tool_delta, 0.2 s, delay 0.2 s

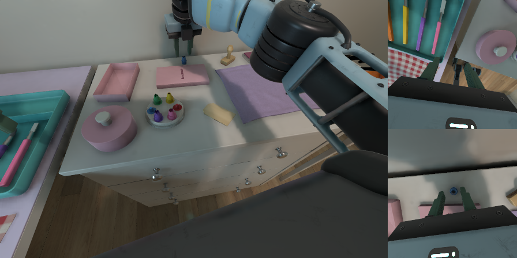R -41 272 553, -9 96 25, 95 1 31, 37. L -338 184 127, -1 100 1, 95 0 31, 60. Base. Head -18 55. Camera 1141, 0 82 57, 100 0 0

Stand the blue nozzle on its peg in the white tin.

R498500511 L500500500
